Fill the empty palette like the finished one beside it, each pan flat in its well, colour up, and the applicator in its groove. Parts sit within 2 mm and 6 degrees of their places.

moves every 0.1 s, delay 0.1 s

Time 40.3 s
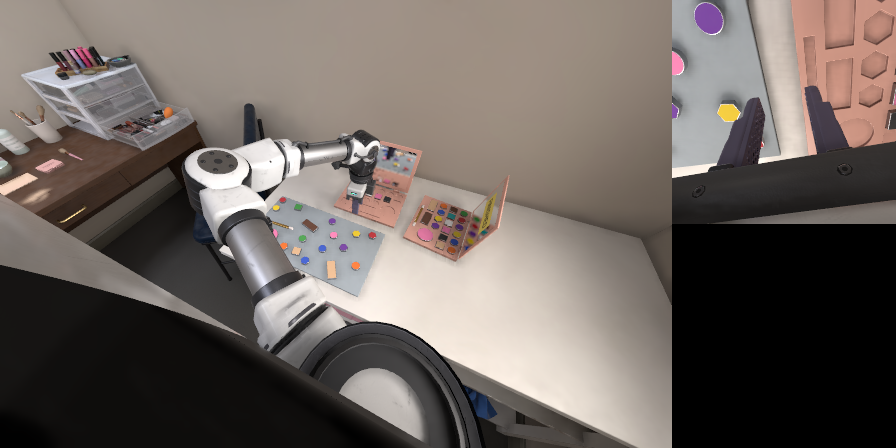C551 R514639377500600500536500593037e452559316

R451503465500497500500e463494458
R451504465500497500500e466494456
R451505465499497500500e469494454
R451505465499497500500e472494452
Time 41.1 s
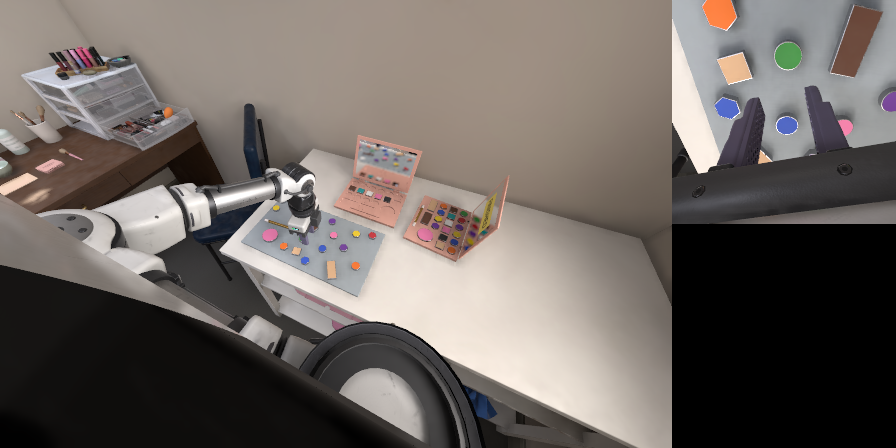C551 R475643349500600500528499596037e426555279

R486507490500499501500
R495503496
R500500500
hold
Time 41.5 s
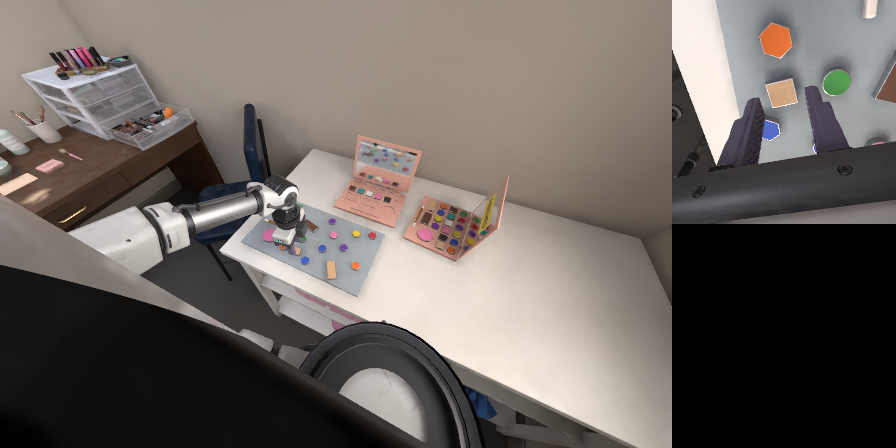C551 R468646343500600500527500596037e423555272

hold
hold
R500506499
R500512498
R501514498
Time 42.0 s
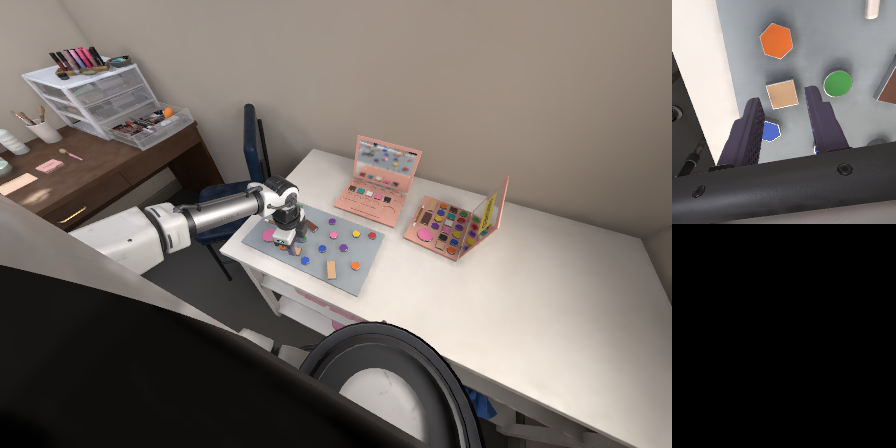C551 R467648343500600500526500596037e423555272

R501511500
R501507500
hold
hold
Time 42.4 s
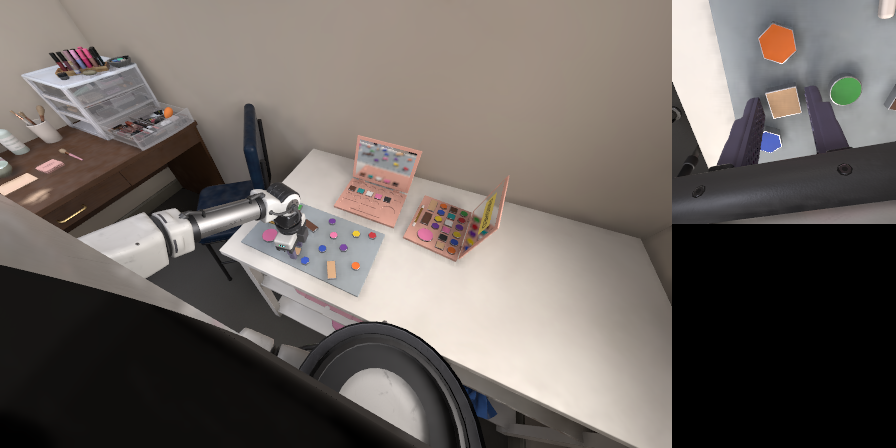C551 R468652342500600500526500596037e423558273

R500500500500500500487
hold
hold
hold
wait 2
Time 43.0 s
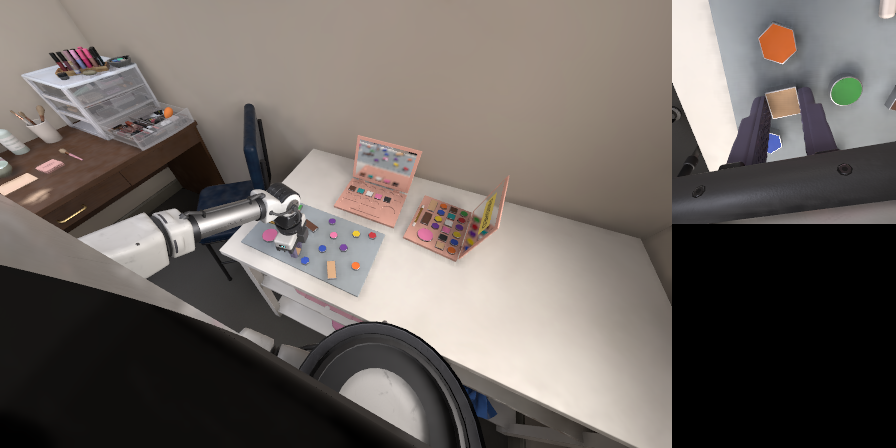C551 R468652342500600500526500596026e423558273

hold
R500499500500500500497
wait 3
R500491500500500500495
R501482501
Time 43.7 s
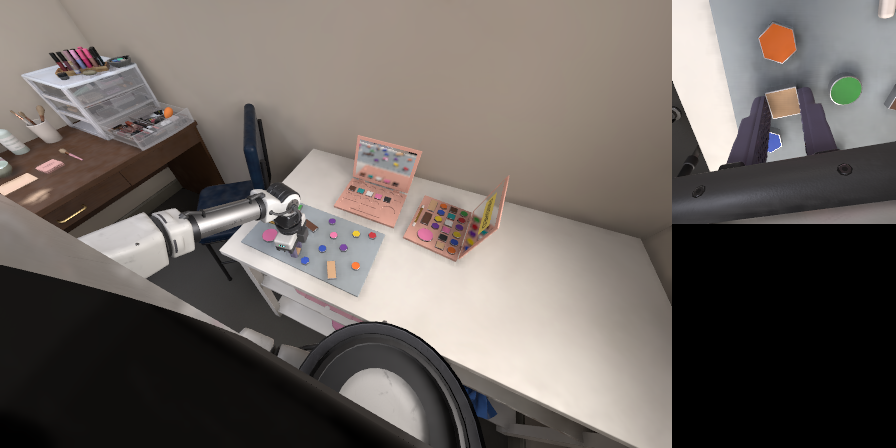C551 R468651342500600500526500596026e423558273

R511474507500501500500e505485505
R523473514500502500500e509486517
R536481522499503500500e514492533
R544491527e518499543
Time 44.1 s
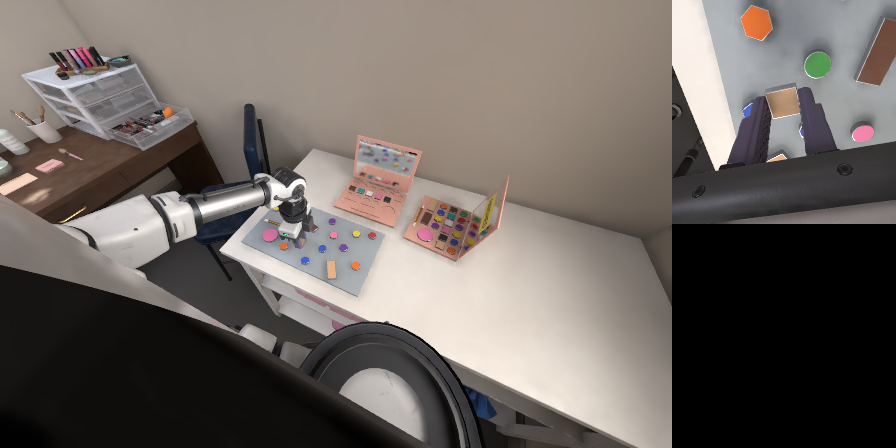C551 R474641346500600500528500596026e425553275

R549498530500503500500e522503548
R550499530
R549499529500503499500
R548499529500503499500
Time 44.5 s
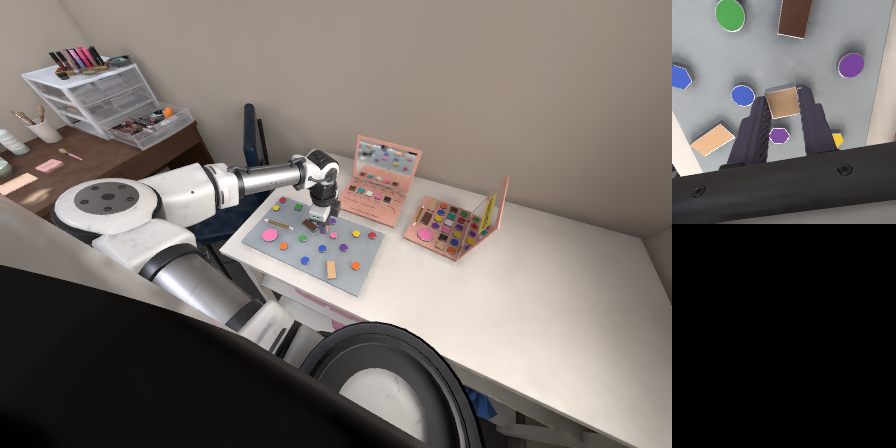C551 R493640358500600500531500595026e434554293

R548500529500503500500e533506542
R549501529501503500500e536505540
R549502530501503500500e538507538
R548503530500503500500e539510535
